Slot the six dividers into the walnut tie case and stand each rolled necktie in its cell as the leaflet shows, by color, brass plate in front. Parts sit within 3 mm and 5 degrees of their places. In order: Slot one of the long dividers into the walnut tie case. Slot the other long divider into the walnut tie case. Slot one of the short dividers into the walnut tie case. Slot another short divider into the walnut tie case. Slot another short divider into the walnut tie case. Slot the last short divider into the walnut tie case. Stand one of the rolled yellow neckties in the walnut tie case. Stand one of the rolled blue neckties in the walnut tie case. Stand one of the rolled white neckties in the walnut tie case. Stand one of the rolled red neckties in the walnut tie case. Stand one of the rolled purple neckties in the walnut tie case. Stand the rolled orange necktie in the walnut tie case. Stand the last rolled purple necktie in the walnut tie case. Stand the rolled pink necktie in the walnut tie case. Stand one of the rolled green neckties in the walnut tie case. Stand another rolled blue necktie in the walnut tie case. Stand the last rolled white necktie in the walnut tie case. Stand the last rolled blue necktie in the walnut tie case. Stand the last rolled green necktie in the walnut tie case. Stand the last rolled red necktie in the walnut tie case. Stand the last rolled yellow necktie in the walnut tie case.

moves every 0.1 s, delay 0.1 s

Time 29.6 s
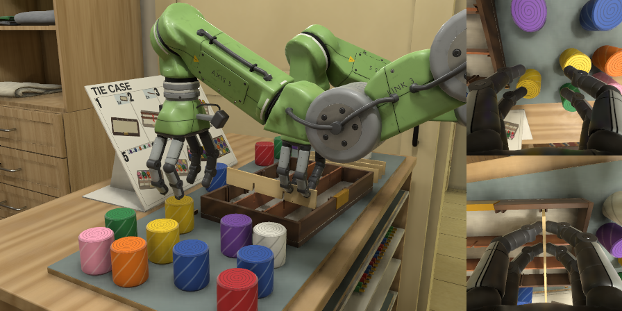C516 R536573452496600501442498419000t518494645i518507646m482507646r482493646e614531453 L484565436500600500441500419052t518534647i518466647m482466647r482534647e545529396

R502503500
R501505500
R501508500499500499500
R501509500
R501511500499500499500
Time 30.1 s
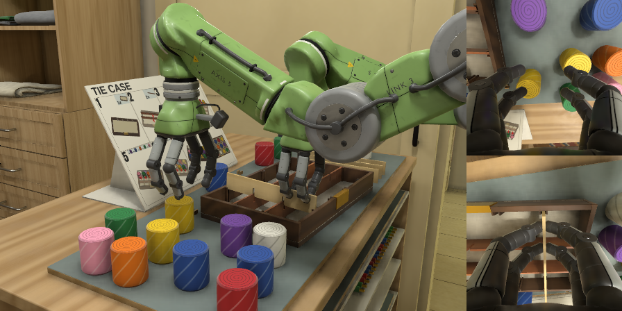C516 R536576452496600500442498419000t518494645i518507645m482507646r482493646e614532453 L484565436500600500441500419052t518534647i518466647m482466647r482534647e545529396

R500511500499500499500
R501510500499500499500
R501508500
R501505500
R501503500
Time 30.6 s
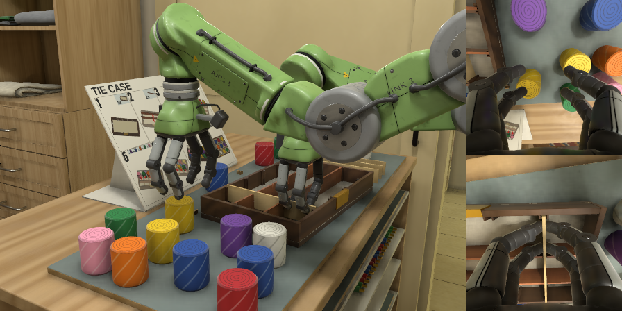C516 R536581453498600499442498419000t518494645i518507645m482507646r482493646e613534454 L484565436500600500441500419052t518534647i518466647m482466647r482534647e545529396

hold
hold
hold
Rt500514493i500479489m500479489r500522488
Rt500500499i500499500m500499500r500501500
Rt500499500i500501500m500501500r500499500
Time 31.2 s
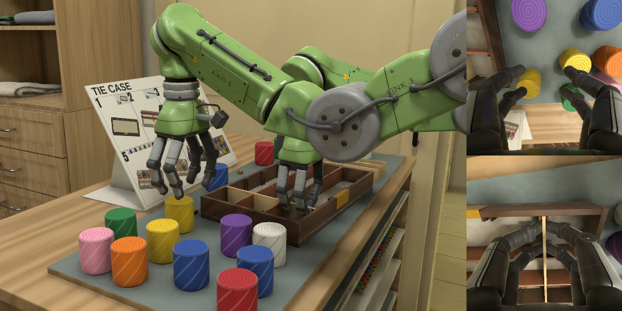C516 R536582453498600499442498419000t518493646i518507646m482507646r482493646e614535454 L484565436500600500441500419052t518534647i518466647m482466647r482534647e545529396

Rt500499500i500501500m500501500r500499500
Rt500499499i500501499m500501499r500499499
Rt500498499i500502499m500502499r500498499
Rt500494500i500506500m500506500r500494500
Rt500494501m500506500r500494500
Rt500496501
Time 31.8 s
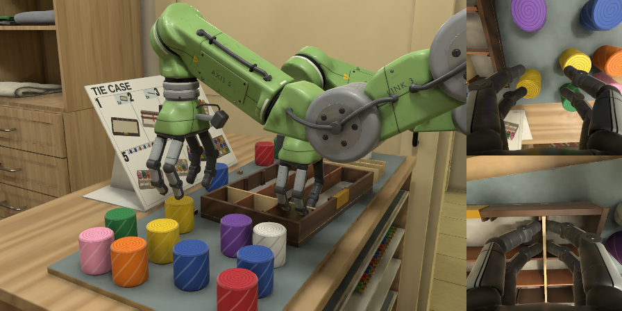C516 R536582453498600499442498419010t518487645i518512646m482512646r482488646e614535454 L484565436500600500441500419052t518534647i518466647m482466647r482534647e545529396

hold
hold
R501499500
R501498500
hold
hold
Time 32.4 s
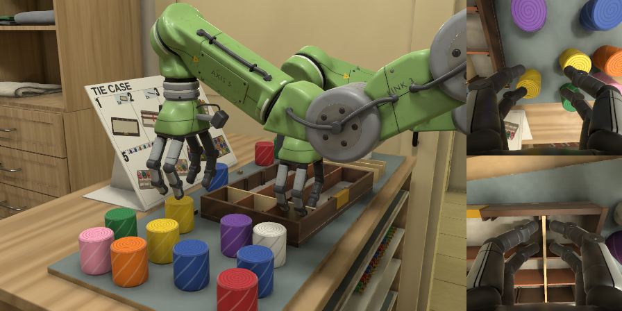C516 R536582453498600499442498419015t518485646i518515646m482516646r482484646e613535454 L484565436500600500441500419052t518534647i518466647m482466647r482534647e545529396

hold
R501495499
R501489499
R502482502
R504477505
R510479513
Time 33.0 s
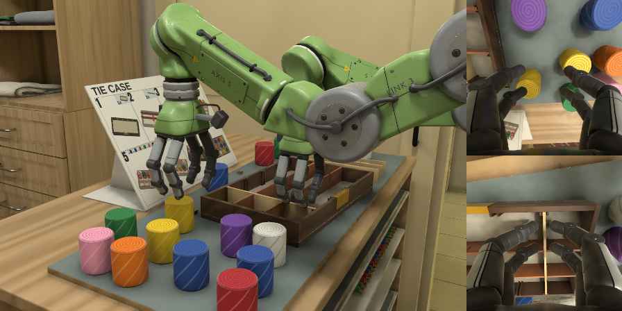C516 R537576453498600499442498419015t518485646i518515646m482516646r482484646e613533454 L484565436500600500441500419052t518534647i518466647m482466647r482534647e545529396

R518488525500499499500
R526496536500498499500
R531499543
R533500547501498499500
R533501547
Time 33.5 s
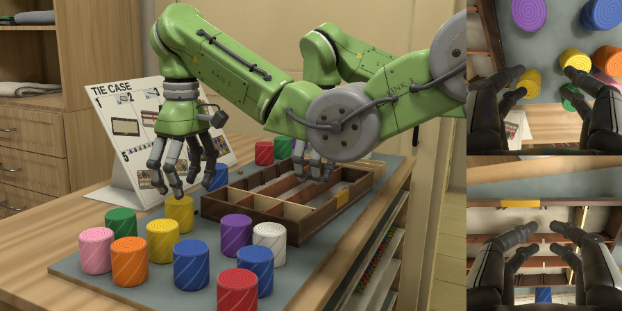C516 R548572469498600499443498418015t518485646i518515646m482516646r482484646e621531456 L484565436500600500441500419052t518534647i518466647m482466647r482534647e545529396

R534500547501498499500
R534500547
R534500546501498499500
R535500546e509494502
R536500546501498499500e507493502
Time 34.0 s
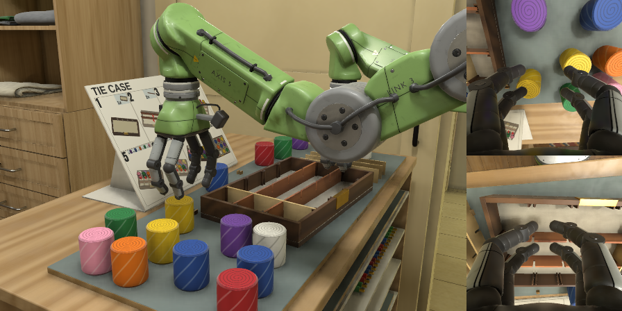C516 R565572494498600499446498416015t518485646i518515646m482516646r482484646e630530458 L484565436500600500441500419052t518534647i518466647m482466647r482534647e545529396

R537500546e504493504 Le500500500
R536500545501498499500
R537501545
R535501543502498499500
R533502540
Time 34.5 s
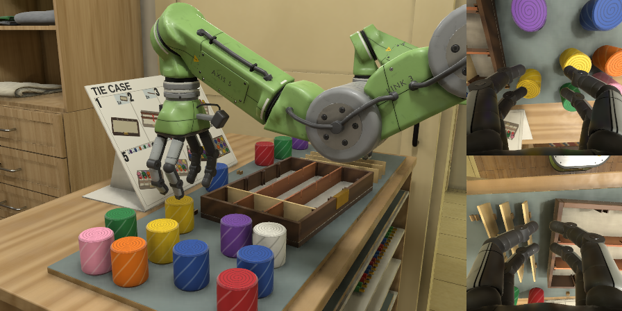C516 R583572518499600499448498414015t518485646i518515646m482516646r482484646e632527460 L484565436500600500441500419052t518534647i518466647m482466647r482534647e545529396

R526506531
R517514520
R509515509501499499500
R503508503
R501502500
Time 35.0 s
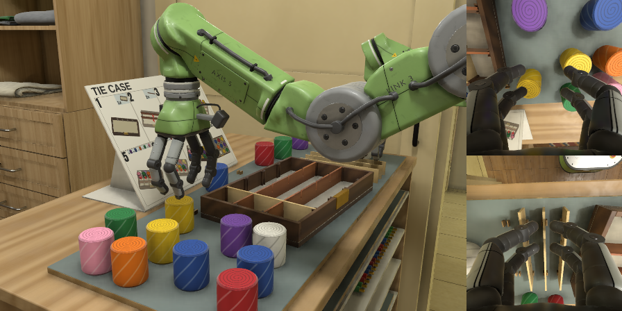C516 R592577530500600500450500413015t518485646i518515646m482516646r482484646e631528465 L484565436500600500441500419052t518534647i518466647m482466647r482534647e545529396

hold
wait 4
R500499499
hold
hold
hold
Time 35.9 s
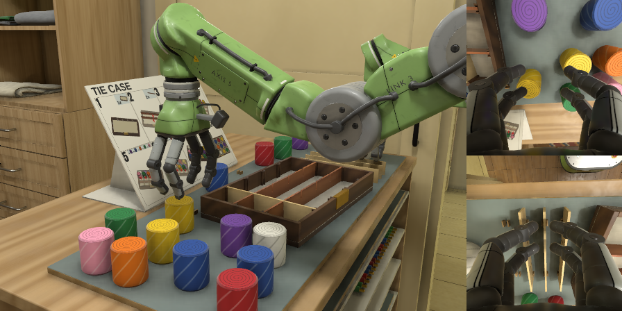C516 R592578530500600500450500413015t518485646i518515646m482516646r482484646e631528464 L484565436500600500441500419052t518534647i518466647m482466647r482534647e545529396

R500503499
R499508499
R499512499
R500514499
R501510499
R501505499500501501500
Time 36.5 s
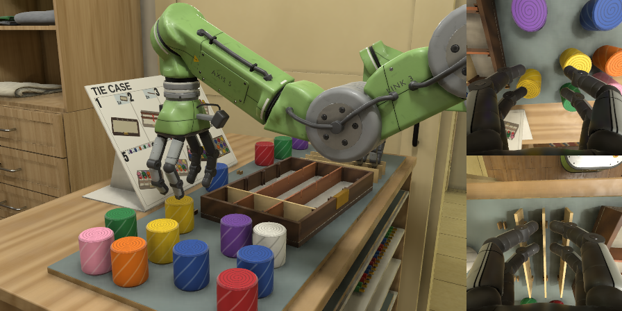C516 R592582530500600500450500413015t518485646i518515646m482516646r482484646e631530464 L484565436500600500441500419052t518534647i518466647m482466647r482534647e545529396

hold
R501499499500500500500
hold
hold
R500500499t500502500i500498500m500498500r500502500
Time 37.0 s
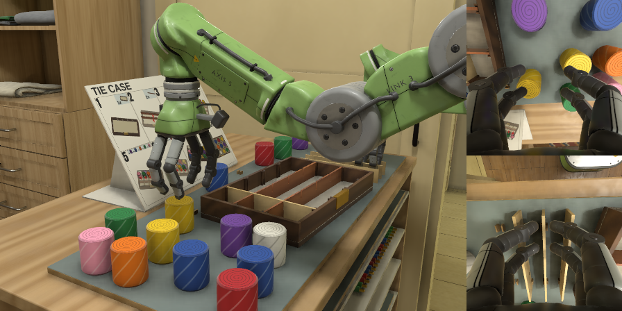C516 R592584530500600500450500414015t518485646i518515646m482516646r482484646e632531464 L484565436500600500441500419052t518534647i518466647m482466647r482534647e545529396

R500501499t500504500i500496500m500496500r500504500
R501501499
R501501499t500504500i500496500m500496500r500504500
Rt500504500i500496500m500496500r500504500
R500500499t500504500i500496500m500496500r500504500
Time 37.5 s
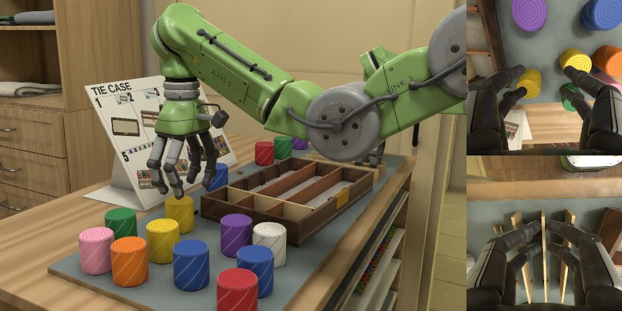C516 R592584530500600500450500414006t518490646i518511646m482511646r482489646e632531464 L484565436500600500441500419052t518534647i518466647m482466647r482534647e545529396

Rt500504500i500496500m500496500r500504500
R501499499t500499500i500501500m500496500r500504500
R501494499t500504498i500493497m500493497r500506497
R501487499t500515492i500477488m500478488r500521488
R501473500t500525485i500465477m500466476r500534477
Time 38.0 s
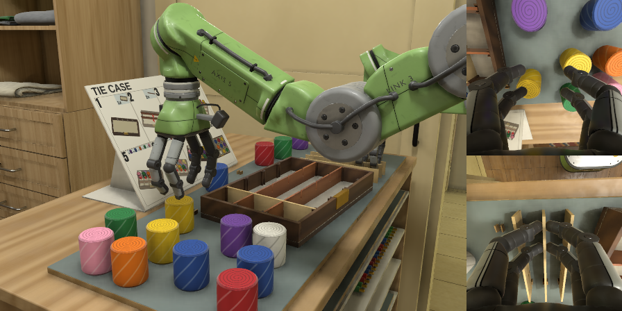C516 R592583530500600500450500414000t518492646i518508646m482508646r482492646e632531464 L484565436500600500441500419052t518534647i518466647m482466647r482534647e545529396

R500463499t500528483i500462473m500462473r500537473
R499462496t500527483m500463474
R496467492r500536474
R488479484500502500500
R479490475500503500500
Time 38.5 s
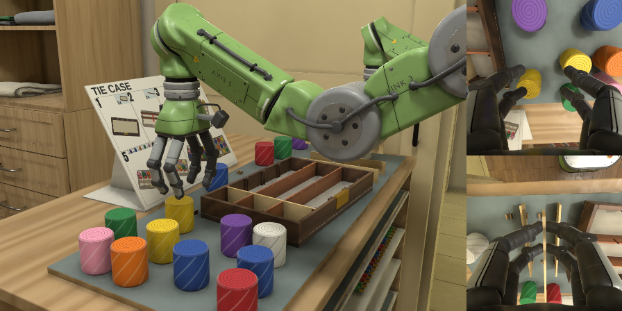C516 R590566528499600501450500414000t518494645i518507645m482507645r482493645e631524465 L484565436500600500441500419052t518534647i518466647m482466647r482534647e545529396

R469497467499503500500
R462499464499503500500
R459500462499504500500
R462500461500504500500
R474501459500503501500
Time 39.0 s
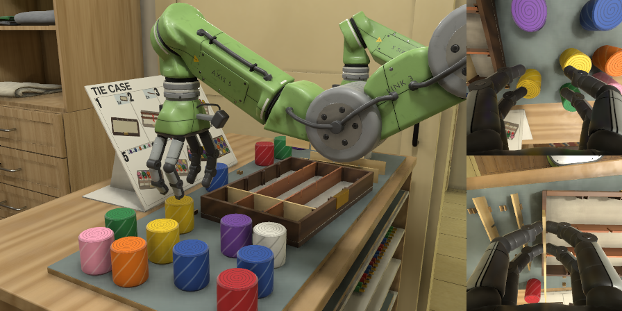C516 R573565510501600500444500417000t518494645i518507645m482507645r482493645e629525462 L484565436500600500441500419052t518534647i518466647m482466647r482534647e545529396

R487504458499502501500e508503488
R498510468499502501500e511503489
R502514480e509504493
R502511492
hold
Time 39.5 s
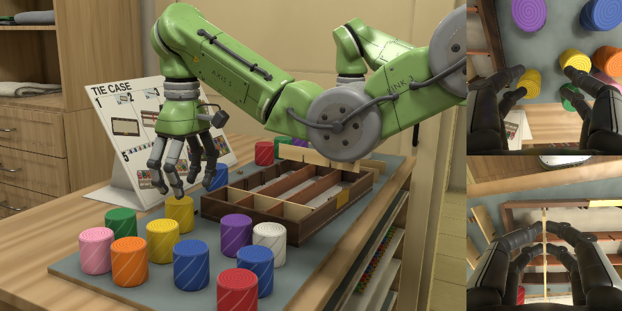C516 R568570495500600500441500419000t518494645i518507645m482507645r482493645e632527457 L484565435500600500441500419052t518534647i518466647m482466647r482534647e545529396

R500500500
hold
hold
R501501499500500501500
R501502500501500503500
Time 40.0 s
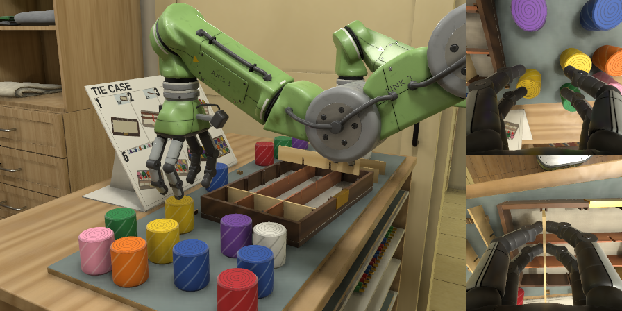C516 R567570495500600500441500419000t518494645i518507645m482507645r482493645e632527457 L484565436500600500441500419052t518534647i518466647m482466647r482534647e545529396

R500503500501499503500
R500504500501499502500
R500504500
R501504500500500501500
R502503499
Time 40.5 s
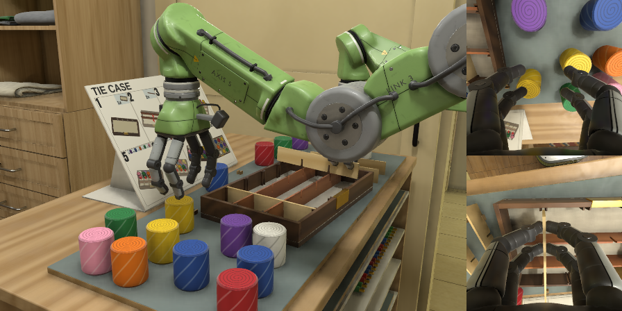C516 R567572495496600501442499419000t518494645i518507645m482507645r482493645e634529456 L484565436500600500441500419052t518534647i518466647m482466647r482534647e545529396

R503503498
R502504498
R501505499
R500507500
R500510500499500499500
